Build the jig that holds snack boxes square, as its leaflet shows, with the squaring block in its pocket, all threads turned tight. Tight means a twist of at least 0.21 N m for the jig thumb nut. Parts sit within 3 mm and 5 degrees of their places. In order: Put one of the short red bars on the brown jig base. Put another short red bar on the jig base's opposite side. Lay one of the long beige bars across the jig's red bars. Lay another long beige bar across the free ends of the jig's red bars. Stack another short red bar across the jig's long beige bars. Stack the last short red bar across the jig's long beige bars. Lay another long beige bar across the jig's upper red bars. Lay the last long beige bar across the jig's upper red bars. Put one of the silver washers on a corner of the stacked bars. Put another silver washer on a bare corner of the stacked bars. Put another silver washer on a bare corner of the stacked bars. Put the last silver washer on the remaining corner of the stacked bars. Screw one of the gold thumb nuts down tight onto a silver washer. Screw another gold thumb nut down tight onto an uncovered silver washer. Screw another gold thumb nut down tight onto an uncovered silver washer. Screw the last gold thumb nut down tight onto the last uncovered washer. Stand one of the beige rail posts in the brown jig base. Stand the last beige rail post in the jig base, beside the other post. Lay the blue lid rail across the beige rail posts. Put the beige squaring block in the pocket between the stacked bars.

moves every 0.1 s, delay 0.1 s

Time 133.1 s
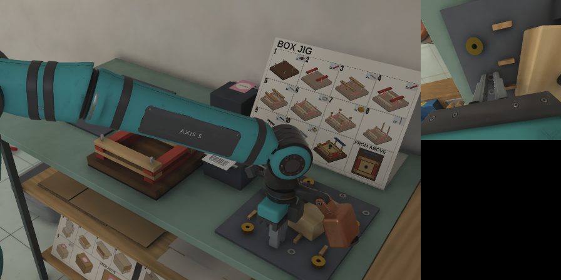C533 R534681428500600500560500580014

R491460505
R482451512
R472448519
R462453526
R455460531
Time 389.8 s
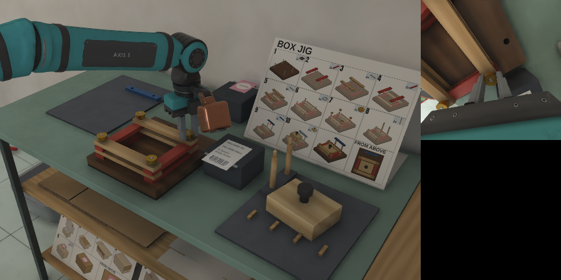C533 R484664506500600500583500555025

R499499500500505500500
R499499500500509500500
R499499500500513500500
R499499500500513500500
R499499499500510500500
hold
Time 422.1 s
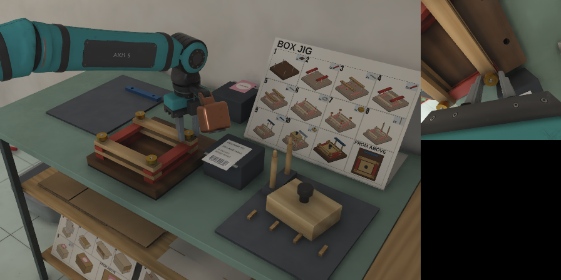C533 R483664506500600500583500556034

hold
R499499499500501500466
hold
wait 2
R499498499500501500500
R499498499500508500500
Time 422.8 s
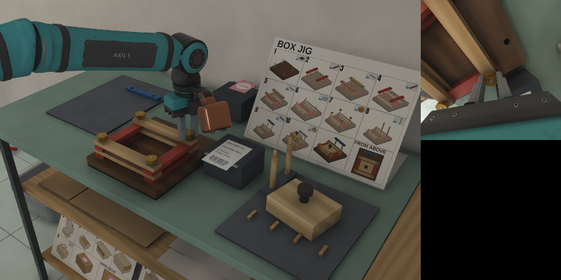C533 R483664506500600500583500556025

R499498499500514500500
R499498500500514500500
hold
hold
hold
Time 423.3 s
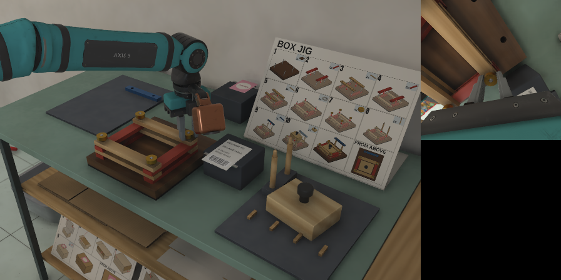C533 R483664506500600500590500544026

hold
R499499500500508499500
R499499500500514499500
R499499499500519500500
R499499499500520500500
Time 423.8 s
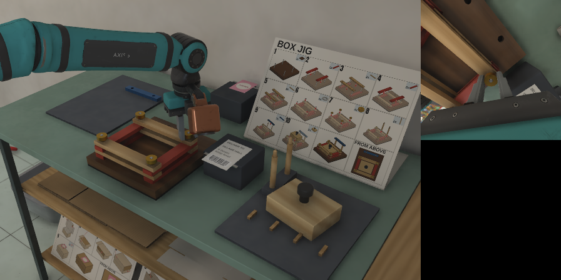C533 R483664506500600500595500532027

R499499499500515500500
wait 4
R499498500500500500510
R499498500500500500509
hold
hold
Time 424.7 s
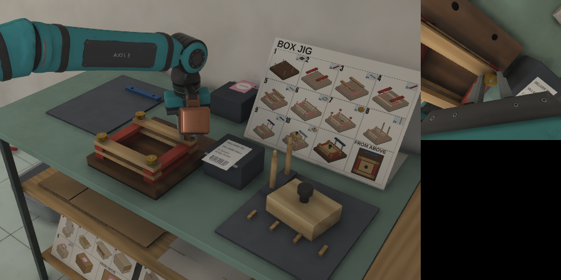C533 R483664506500600500598500520027

hold
hold
R499499499
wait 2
R499494500
R500487499
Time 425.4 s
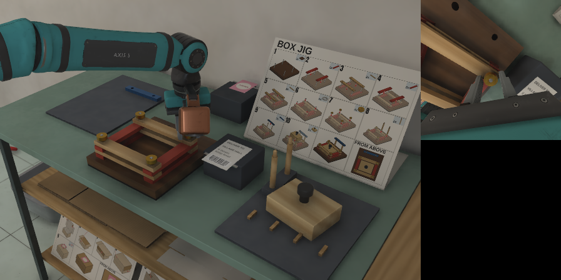C533 R484664506500600500598500520036

R505476495
R513468490
R525466481
R537470473
R545477467
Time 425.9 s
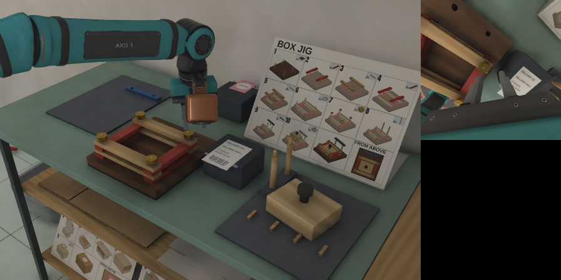C533 R491652501500600500598500520036

R549483465500500500497
R550488464
R550490464
R550492463
R550493464
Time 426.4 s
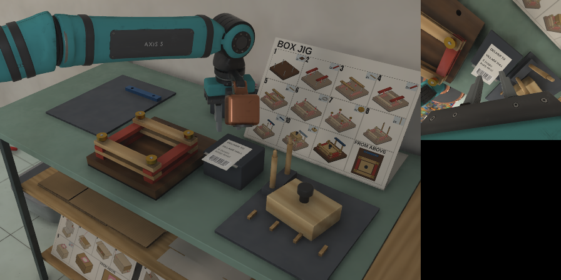C533 R513647486499600500598501520033

R548495465
R544496468
R537498473
R529499478
R520501485
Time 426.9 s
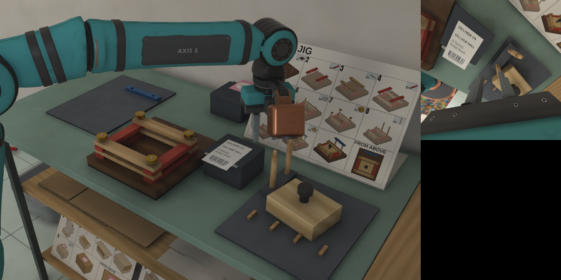C533 R532645473499600500598501520033

R512502490
R506501495
hold
hold
hold
